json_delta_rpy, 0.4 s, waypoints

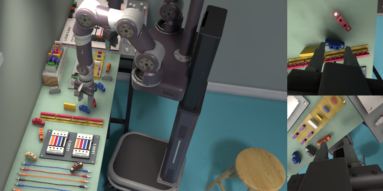R 345 -184 123, 0 0 -100, -34 -94 0, 37. L 336 193 77, 0 0 -100, -98 20 -1, 45. Base. Camera -127 1296 1378, 12 -69 -72, -95 -28 11

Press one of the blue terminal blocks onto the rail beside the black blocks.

{"right": {"position": {"x": 0.1, "y": 0.0, "z": -0.2}}, "left": {"position": {"x": 0.0, "y": -0.2, "z": -2.5}, "rotation": {"roll": 0.1, "pitch": 0.1, "yaw": 0.0}}, "base": {"forward": -0.1, "left": -0.1, "turn_left": 0.0}}
